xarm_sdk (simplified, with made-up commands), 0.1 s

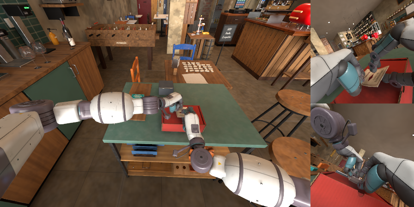R 683 -29 908, 83 24 -50, 50 6 86, 15, tips 22 40 153, 30 75 155, 5 75 154. L 762 2 887, 35 -38 -86, -77 40 -49, 0, tips 30 -55 100, 25 -67 156, 8 -54 93. Head 15 42. Camera 214 21 1404, 71 18 -68, 25 -97 0
right.set_servo_cartesian([683.1, -28.9, 907.6, 119.9, -3.9, 103.7])
right.set_gripper_position(104)
right.move_thumb(21.6, 39.9, 153.2)
right.move_index(29.6, 75.0, 154.5)
right.move_middle(5.4, 74.8, 154.5)
left.set_servo_cartesian([762.1, 2.5, 887.4, -150.3, -8.6, -122.4])
left.set_gripper_position(0)
left.move_thumb(30.0, -54.8, 100.0)
left.move_index(24.6, -67.2, 155.6)
left.move_middle(8.0, -54.2, 92.9)
head.move(14.5, 42.5)

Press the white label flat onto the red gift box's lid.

right.set_servo_cartesian([683.8, -29.2, 907.6, 119.9, -3.9, 103.7])
right.set_gripper_position(99)
right.move_thumb(21.6, 40.4, 153.2)
right.move_index(29.6, 74.6, 154.7)
right.move_middle(5.5, 74.9, 154.4)
left.set_servo_cartesian([754.6, -1.6, 880.3, -150.9, -8.9, -122.5])
left.move_thumb(30.0, -55.0, 99.9)
left.move_index(25.6, -59.2, 153.6)
left.move_middle(8.0, -54.2, 92.8)
